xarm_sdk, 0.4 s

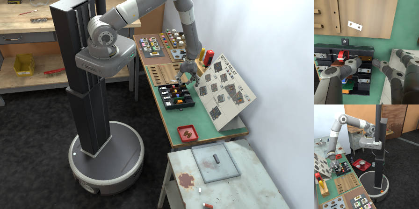R 406 391 67, -2 -1 -100, 74 67 -2, 27, tips 0 -26 175, 30 86 178, 0 25 178, -30 80 179. Base. Camera 702 -803 1081, -26 65 -72, 89 45 9
arm.set_servo_cartesian([405.5, 391.4, 67.2, -178.8, -0.2, 131.9])
arm.set_gripper_position(153)
arm.move_thumb(0.0, -25.9, 174.9)
arm.move_index(30.3, 85.9, 178.0)
arm.move_middle(0.0, 24.7, 178.1)
arm.move_ring(-30.3, 80.2, 178.7)
base.move(0.0, 0.0, 0.0)

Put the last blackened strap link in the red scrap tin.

arm.set_servo_cartesian([405.8, 391.8, 61.2, -178.9, -0.2, 131.9])
arm.set_gripper_position(158)
arm.move_thumb(0.0, -26.9, 175.5)
arm.move_index(30.3, 73.7, 178.6)
arm.move_middle(0.0, 25.0, 177.8)
arm.move_ring(-30.3, 66.6, 177.8)
base.move(-0.1, 0.0, 0.0)
